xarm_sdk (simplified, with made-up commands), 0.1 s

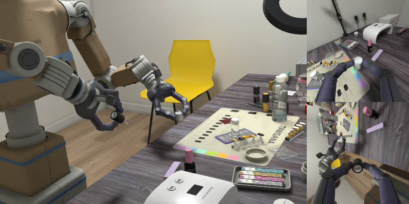R 420 -1 178, 1 75 -66, -4 -66 -75, 20, tips 0 -19 146, 0 18 146. L 482 210 117, 80 -44 -41, -54 -82 -16, 19, tips 0 18 146, 0 -17 146. Camera 1012 -661 496, -55 77 -31, 83 55 -9
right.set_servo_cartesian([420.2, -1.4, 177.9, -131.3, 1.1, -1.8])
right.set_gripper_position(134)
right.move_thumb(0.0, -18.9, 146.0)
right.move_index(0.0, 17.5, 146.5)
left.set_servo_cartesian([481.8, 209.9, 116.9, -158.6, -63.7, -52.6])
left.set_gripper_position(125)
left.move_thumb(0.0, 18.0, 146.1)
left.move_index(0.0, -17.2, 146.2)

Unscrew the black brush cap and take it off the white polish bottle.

right.set_servo_cartesian([418.5, -3.1, 168.5, -128.0, 21.4, -17.8])
right.set_gripper_position(31)
right.move_thumb(0.0, -9.1, 142.8)
right.move_index(0.0, 4.3, 141.5)
left.set_servo_cartesian([491.1, 263.4, 114.8, -164.7, -66.8, -38.6])
left.set_gripper_position(24)
left.move_thumb(0.0, 8.1, 142.8)
left.move_index(0.0, -4.0, 141.2)
